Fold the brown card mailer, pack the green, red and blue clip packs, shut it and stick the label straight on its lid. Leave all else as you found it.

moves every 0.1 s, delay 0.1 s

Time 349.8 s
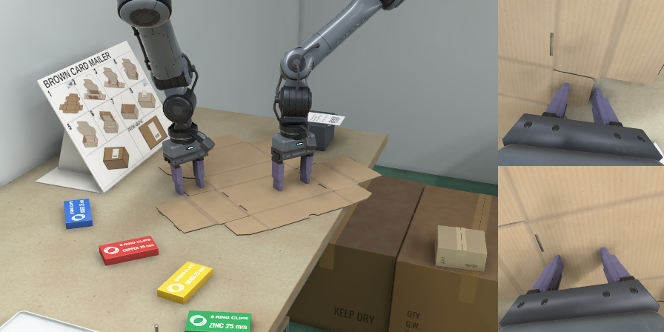C525 R528689622500600500414500448071e582571642 L466689617507600504415509448045e452565564

hold
R501509499 L504502501
R501509498500499500500 L506501501
L509501502
L509500502501499498500
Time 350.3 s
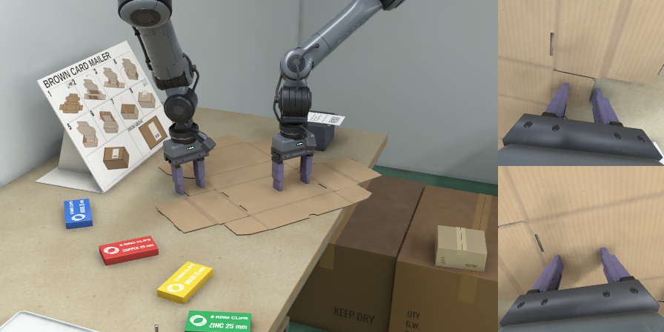C525 R528689622500600500414500448071e582571642 L467689617507600504415508448045e452565564

L507498501
L505495500502500497500
L505491500503500495500
L506487501504500494500
L509481503504500492500
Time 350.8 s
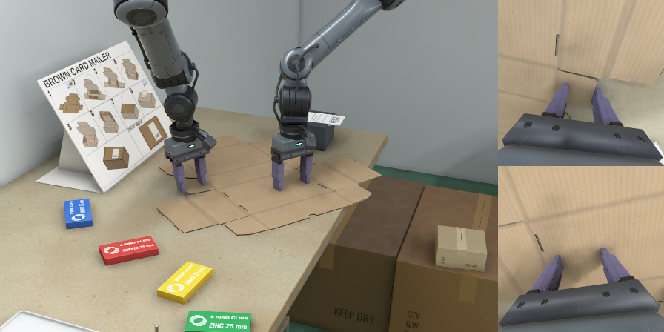C525 R528689622500600500414500448071e582571642 L468686617510599507416513448045e448563561

L512477505505500491500
L516478507505501492500
L519481509504501492479
L520487509503500494500e496495500
L520493510502500496500
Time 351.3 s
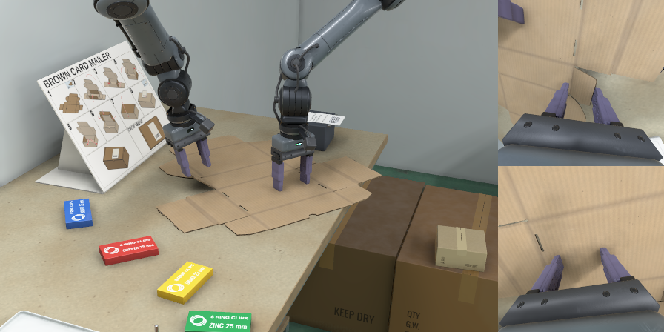C525 R528689622500600500414500448071e582571642 L472675620522597513418525449046e441559556

L526498513501500498500
L533502518500500500500
L540513522500500500500
L535526519500500501500
L520535510
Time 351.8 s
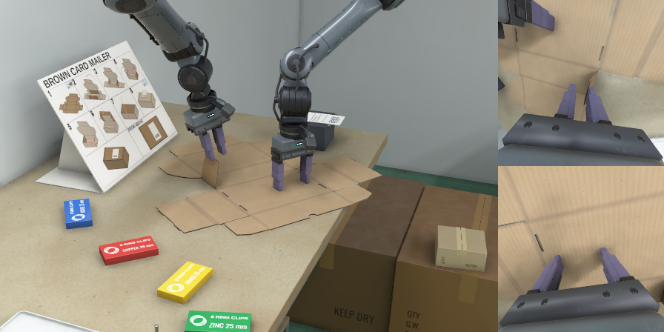C525 R528689622500600500415500448070e582571642 L487673629520597512417523449025e451562566

L520529511502500498500
L513522507
L505515502
L501507500
L499500499500500501500e500497503
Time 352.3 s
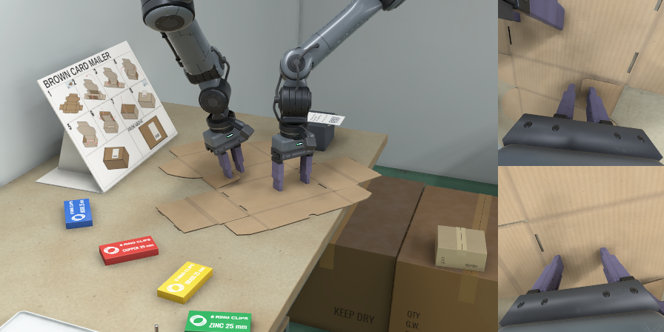C525 R528689622500600500415500448070e582571642 L493686633521597513417524449025e462568570

L497482496498500503500e486487501
L494463491497500504520e473479496
L492458481497500505500e468478490
L495464471496500505500e470481485
L497474461497500504500e472487479
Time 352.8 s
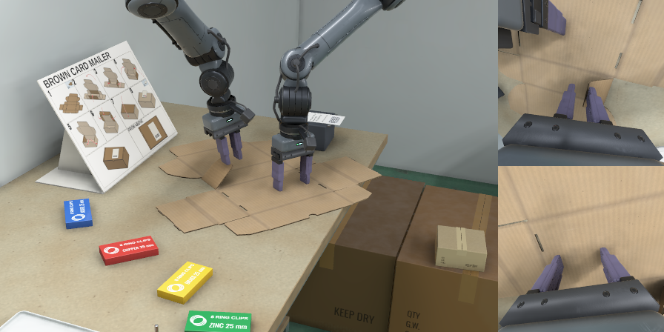C525 R528689622500600500415500448070e582571642 L492673629515598510416518449025e452561569

L497483454498500503500e475491474
L499492449498500502500e479495472
L501499450498500502500
L504507451
L505514452
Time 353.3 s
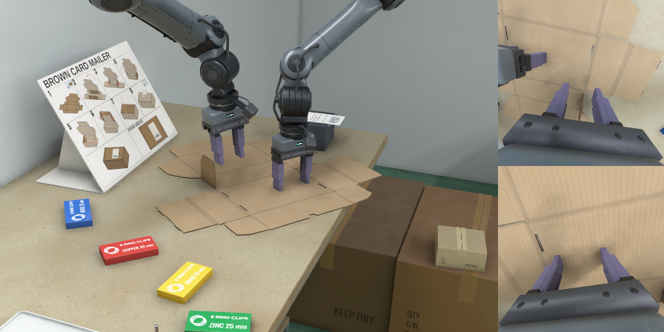C525 R528689622500600500415500448070e582571642 L491665602509599506415511448045e438557552

L506518453
L506518454e496506477
L506518454
L505520456
L505530467
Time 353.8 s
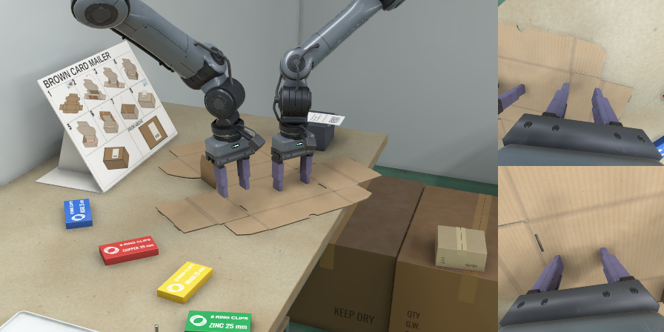C525 R528689622500600500415500448070e582571642 L494675577509599506415510448045e436562537

L503536481500500501500e511516498
L502527491
L500514497
L500507499
L501504499
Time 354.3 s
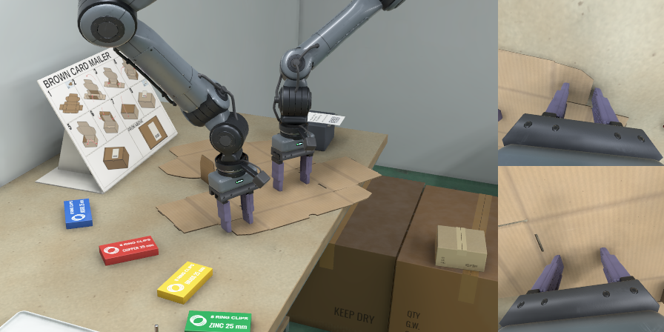C525 R528689622500600500415500448070e582571642 L495689570508600505415510448045e440568537

hold
hold
R501508498 L502502501
R500508498 L504501503500500499500
L506501504
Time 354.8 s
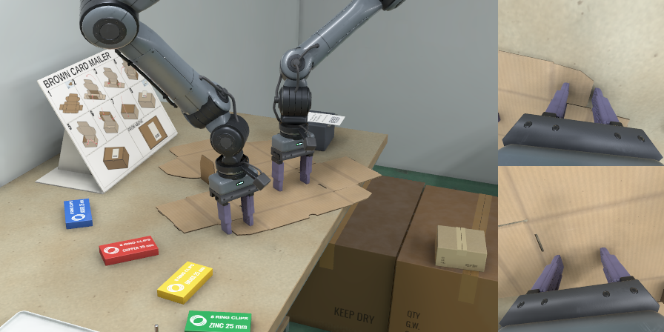C525 R528689622500600500415500448070e582571642 L495689570507600505415509448045e440568537

L508501505
L505498502
L503495501502500498500
L503491501503500495500
L504487502504500493500
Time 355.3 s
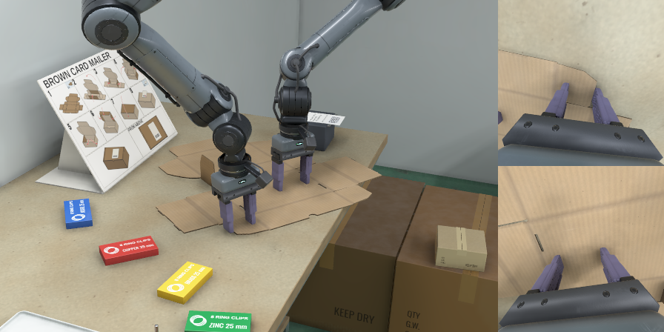C525 R528689622500600500415500448070e582571642 L496688570508599506415510448046e439567536

L507481504505500493500
L510477506505500492500
L514477509505500492500e491489494
L517481511505500493478e494492499
L518486511504500494500
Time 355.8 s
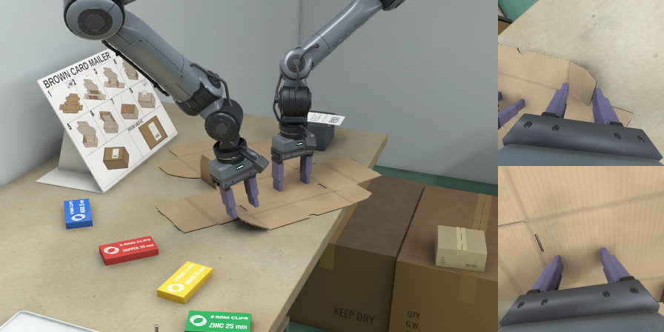C525 R528689622500600500415500448070e582571642 L499678572519597512417522449046e435562532

L518492511
L524498515501500498500
L532503520500500499500
L537514523500500501500
L530526519499500502500e529525531
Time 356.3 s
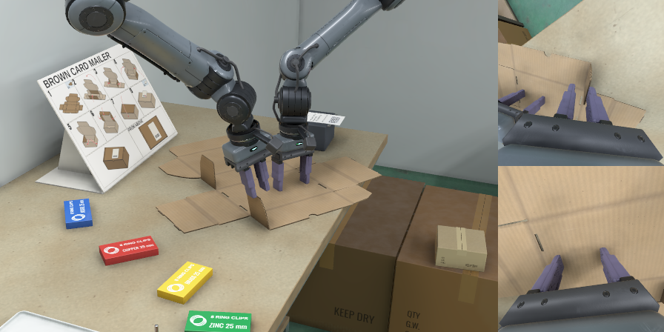C525 R528689622500600500415500448070e582571641 L511671580522597513417525450022e439566540

L519535512e527522523
L519529511501500499500e524519514
L512522506e516512507
L505514502
L501507500
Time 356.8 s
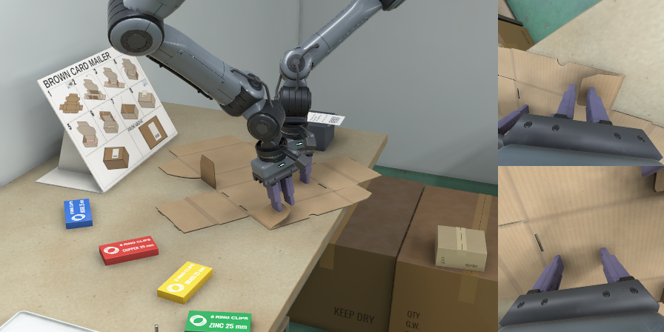C525 R528689622500600500415500448070e582571642 L521686586520597512417524449024e451574548

L499499499
L495480498498500502500
L488459497497500505520e484483503
L476455501497500506500e480477504
L464462504496500506500e479476502
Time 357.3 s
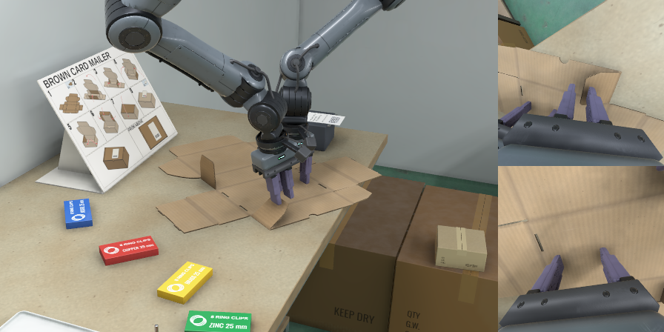C525 R528689622500600500415500448070e582571642 L518675586516598510416519449024e445568549

L454474504496500505500e479476497
L448486503497500504500e479477491
L446500498e481481483
L448511492e484486477
L449516487e487489476
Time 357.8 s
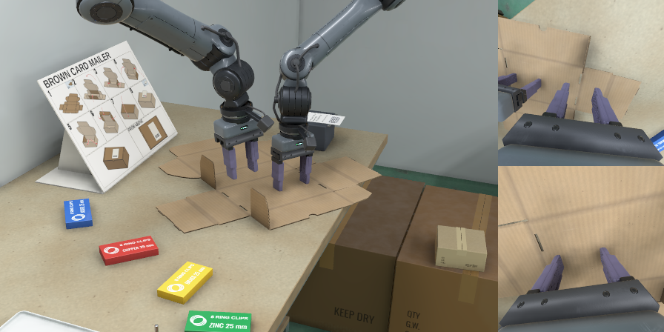C525 R528689622500600500415500448070e582571642 L492667587509599506415511448044e434557542

L449518487e489491478
L449519487500500501500e492493481
L452521488
L464531490
L477538493
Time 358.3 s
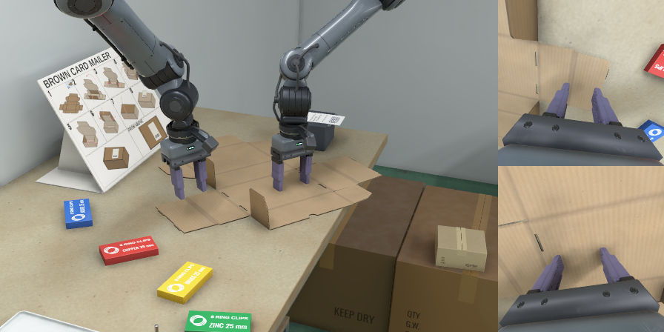C525 R528689622500600500415500448070e582571642 L465678582508600505415510448044e431556533

L490529496
L497514499
L499506500
L501504500
L503502500
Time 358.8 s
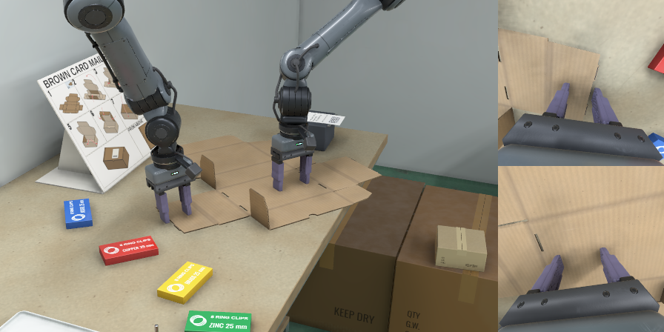C525 R528689622500600500415500448070e582571642 L461689581508600505415510448044e434560535

L505502502
L507501503
L509501504e501500506
L504498501
L504494501501500497500
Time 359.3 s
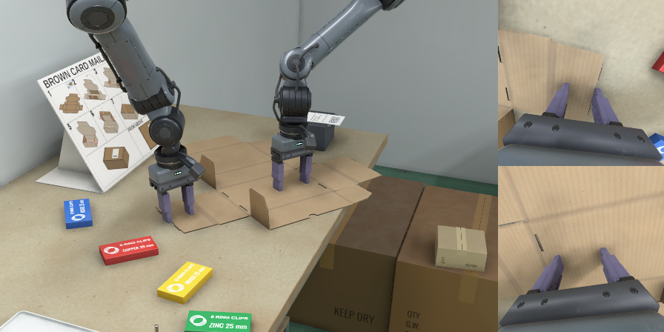C525 R528689622500600500415500448070e582571642 L462689582507600505415508448045e435561537

L504489501504500494500
L505485501506500491500
L508480504507500488500
L512476506507500488500
L517476509506500491500
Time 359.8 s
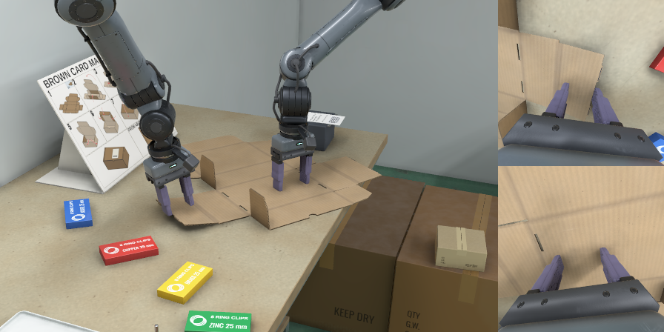C525 R528689622500600500415500448070e582571642 L463682582518598511417521449045e431556530

L521479512504500494500
L525483514500501500500
L529486517495501506500e504502527
L534489519493500510500e509506541
L534492519492500513500
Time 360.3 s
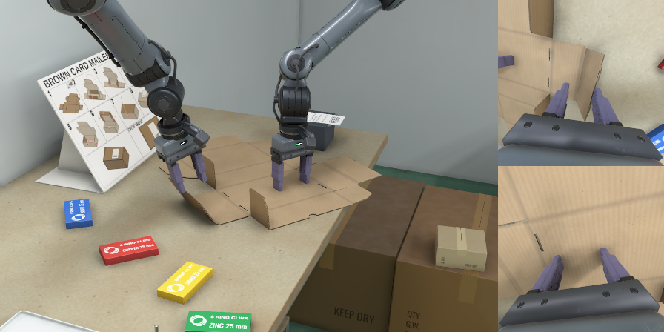C525 R528689622500600500415500448070e582571642 L473670589517598510416520449044e430553537

L531494518491500514500
L528495518491500514500
L526499517493500511500
L524503515496500507500
L519508511500500500500
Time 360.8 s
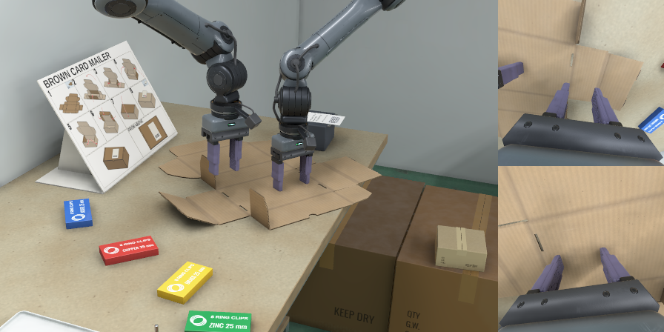C525 R528689622500600500415500448070e582571642 L490668599494600496415493448044e447561562

L514513507505500492500e500504494
L503518501508500488500e488502479
L495521497508501487500
L491523493508501487500
L490522493508500489500
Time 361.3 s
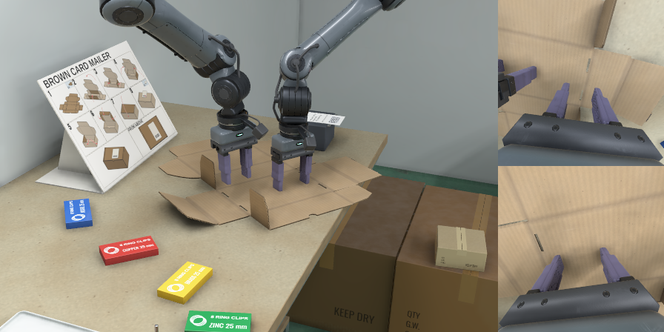C525 R528689622500600500415500448070e582571642 L494677601511599506415512448044e443564552

L492517494506500492500
R501507498 L497508498
R501504498 L508489504498500503500
R501502498 L516474510495500508500e506493524
R500501498 L512479509497500507500
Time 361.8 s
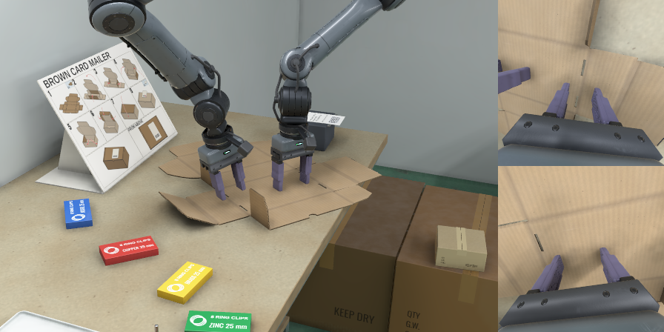C525 R528689622500600500415500448070e582571642 L494679601516598510416519449044e443564552

hold
hold
hold
R501501500
hold
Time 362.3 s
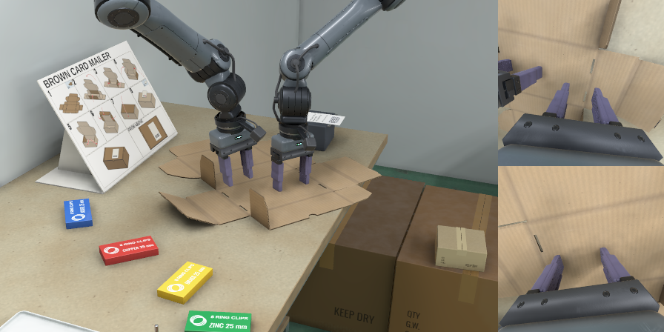C525 R528689622500600500415500447070e582571642 L496676602512599508415514449044e443563554

L501501500499500500500
hold
hold
hold
hold
R507490514499500502474 L505501502499500501526
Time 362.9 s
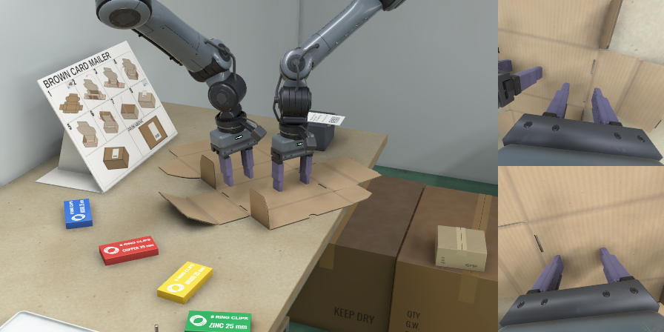C525 R528689622500600500415500448070e582571642 L496676602512599507415514449044e444563554

R513479528497500505500e528481528 L509501505499500502500
R516475536497501506500e533477530 L512501509499500503500
R514477534497500505500e531479525 L510502507498500504500
R512486537497500503500e523483517 L512503507497500504500
R511495545 L516505510497500505500
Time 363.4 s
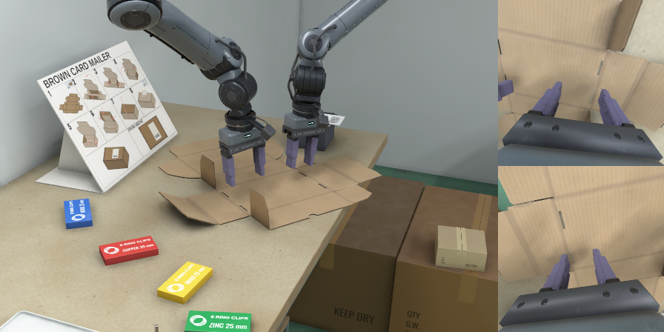C525 R535678637492600496415491448044e598560655 L501677605507600504415508448070e451566561

R510500549500500500500 L516510511497500505500
R510504546 L513516507497500504500
R507518534 L506520503
R504530522 L501522501
R501525508 L499518499
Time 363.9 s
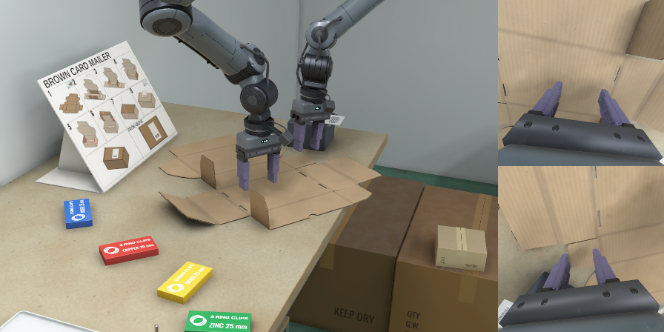C525 R541683660492600495415491448044e597561654 L507684609500600500415500448070e463571568

R499513502 L500512499
R499507501 L500509501e505502503
R499505499 L500507501
L500507500
hold
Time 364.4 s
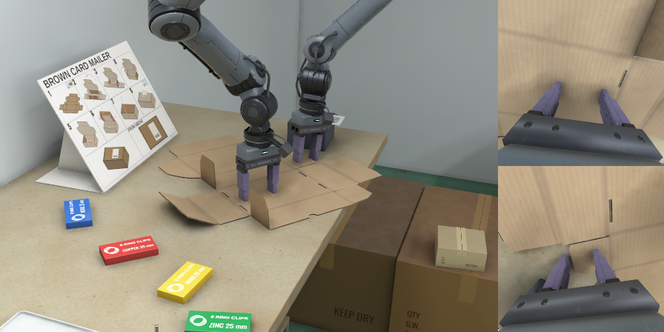C525 R540689661492600495415491448044e594564652 L507689609500600500415500448070e465572568

hold
R499502499 L500508502
R497502498 L501509503
R495501497e495500500
R493501496e495499500
R494498496499500502500
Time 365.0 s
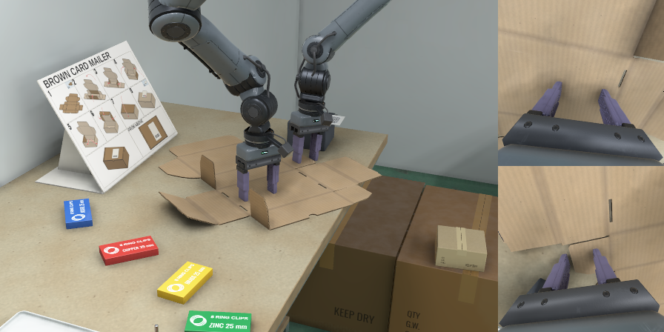C525 R540689661493600496415492448046e593564652 L507689609500600499415500448070e465572568

R497495497498500503500
R499491499497500504500
R498487498496500506500
R495481496496500508500
R492477494495500508500
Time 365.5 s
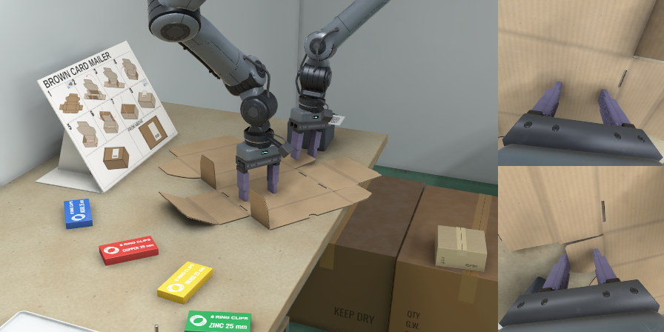C525 R539685661487599492415484449045e600561655 L507689609500600499415500448070e465572568

R488477492495500507500
R485480490495500507479
R485486490
R487491491498500503500
R482495488500500501500e487499499
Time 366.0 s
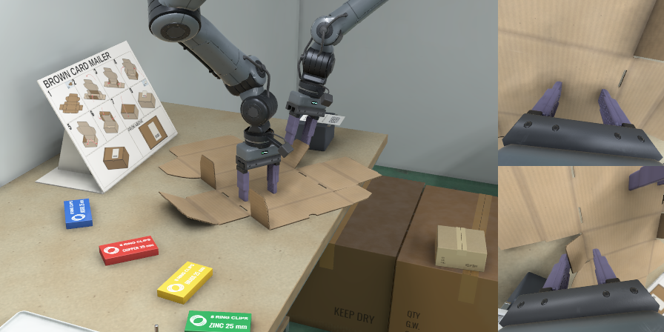C525 R532675656476596486418472450038e604558657 L507689609500600499415500448070e465572568

R478499486502500498500
R473505485502500496500
R474513484502500496500
R477521485
R483526488500500501500
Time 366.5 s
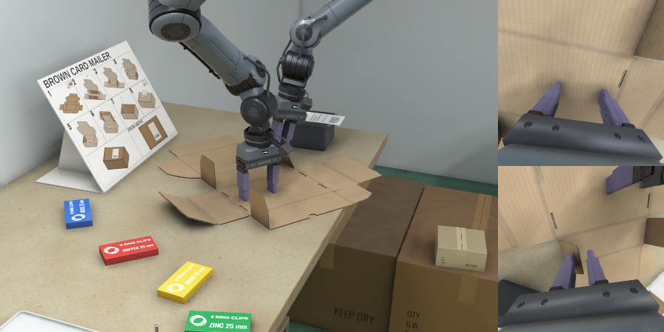C525 R520677649480597488417477450024e591561653 L507689609500600499415500448070e465572568

R490522494
R496515498
hold
R502499502 L501509503
R505482503501500498500e506487513
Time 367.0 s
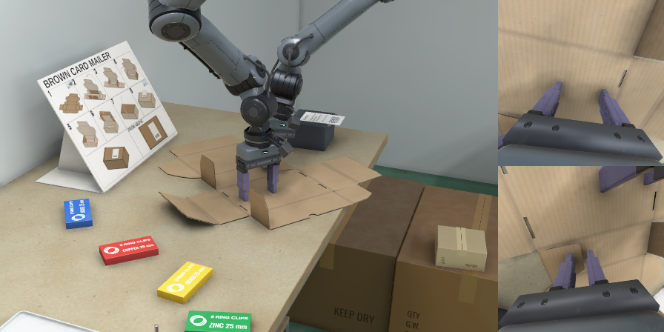C525 R514686645479597488417476450024e583567646 L507689609500600499415500448070e465572568

R511463503503500495520e513476524
R520458501504500494500e521475526
R529463494503500495500e526479522
R537473488502500496500e530484517
R543483484502500496500
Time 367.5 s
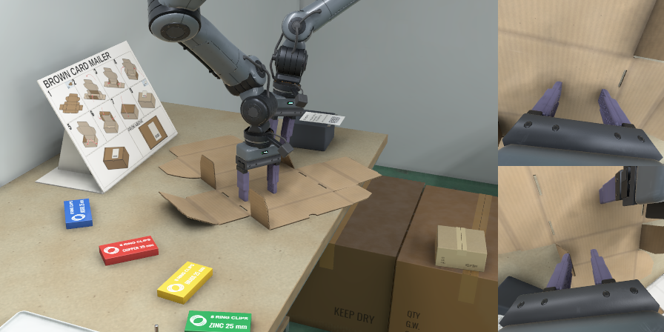C525 R523668643487599493415485449044e595555657 L507689609500600499415500448070e465572568

R546492480501500497500
R545499479501500498500
R543507478e528502501
R540513477500500499500
R540517476
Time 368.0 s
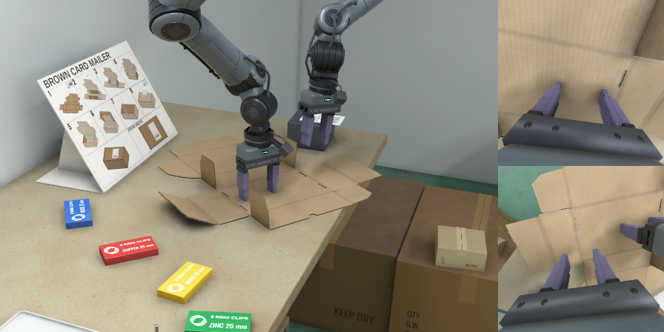C525 R547667631491599495415490448044e612556659 L507689609500600499415500448070e465572568

R540518475
R539518476e523508493
R537520478e519508492
R527529484e510514489
R517536491e500518488
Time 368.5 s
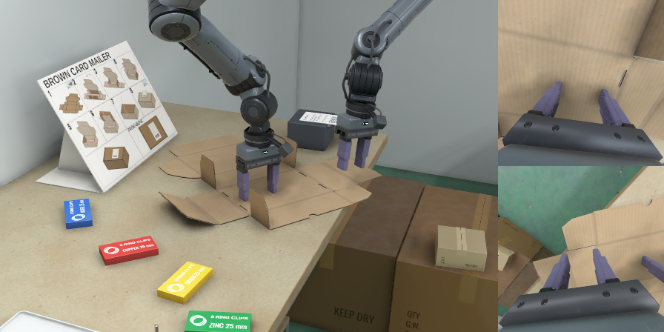C525 R567678617492600495415490448044e623562653 L507689609500600499415500448070e465572568

R507527496500500500500
R503513500
R500506501
R500504501
R498502500
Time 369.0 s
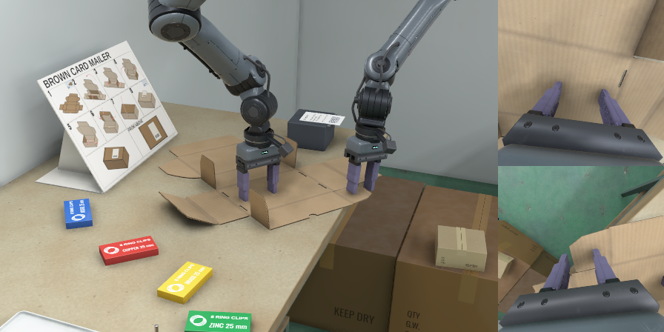C525 R569689615491599495415490448044e621566650 L507689609500600499415500448070e465572569

R496500498
R495499497
R496499498
R497497498
R498493499499500502500
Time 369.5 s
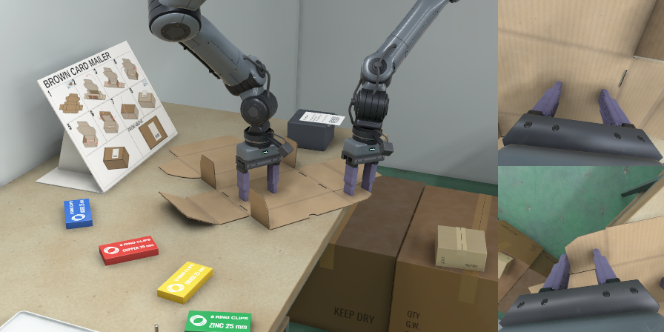C525 R567689614492600495415491448046e619567650 L507689609500600499415500448070e465572568

R498489499498500504500
R497487498496500506500
R494482497495500507500e513488507
R491478495495500508500e513487507
R487477492495500508500e511489505
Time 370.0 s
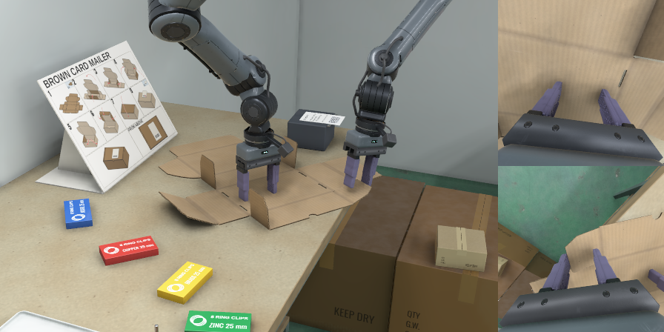C525 R566682613484598490416482449045e626562653 L507689609500600499415500448070e465572568

R484480490496500507479
R485486491497500505500
R488491493
R484495490500500500500
R477500486501500498500
